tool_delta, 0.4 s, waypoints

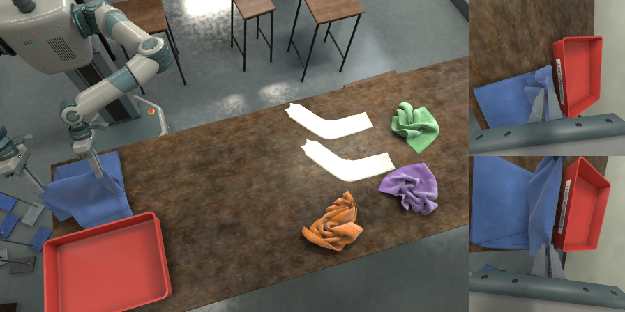R -759 1047 338, 22 86 -46, 23 -51 -83, 7. L -548 1047 398, 6 86 -51, 23 -51 -83, 7. Base. Camera 1238, -4 91 40, 100 4 0

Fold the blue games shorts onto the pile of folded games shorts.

R499469504494501500497 L501470504493500500498 B500500500
